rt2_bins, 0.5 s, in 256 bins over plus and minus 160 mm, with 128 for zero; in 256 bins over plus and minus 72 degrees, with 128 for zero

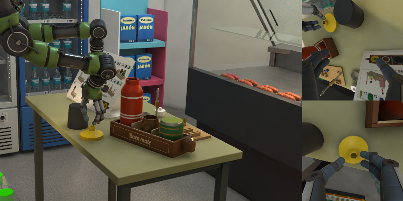R 445 -36 76, 0 0 -100, 71 -70 0, 34, tips 0 -26 146, 12 25 147, -12 25 147. L 479 194 165, 9 -41 -90, -19 88 -43, 104, tips 0 61 145, 12 -60 147, -12 -60 147. Base. Camera 433 -1788 666, 13 95 -28, 99 -13 5

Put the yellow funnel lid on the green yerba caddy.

0 128 128 115 128 127 127 186 128 128 128 128 128 128 128 128 128 128 128 128 128 128 128 44 128 128 128 128 128 128 128 128 128 128 128 128
